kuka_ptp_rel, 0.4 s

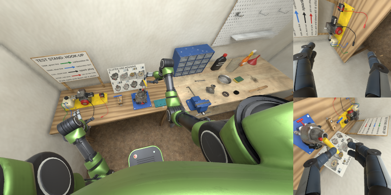R joints 5 27 89 14 -111 -65, 663 -136 1197, 32 74 -59, 24 54 81, 26, tips 0 -22 145, 12 21 146, -12 21 147. L joints 26 -15 134 0 -109 0, 426 385 1148, 69 33 -65, -58 -28 -76, 126, tips 0 75 145, 12 -74 147, -12 -74 147. Torso joints 842. Base. Head -12 58. Camera 100 -14 1834, 52 -11 -85, -21 -98 0

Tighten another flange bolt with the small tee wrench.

R: PTP_REL {A1 0.19, A2 7.34, A3 -16.29, A4 -0.86, A5 4.47, A6 -20.71}
L: PTP_REL {A1 0.14, A2 -0.24, A3 0.29, A4 0.05, A5 0.02, A6 -0.11}
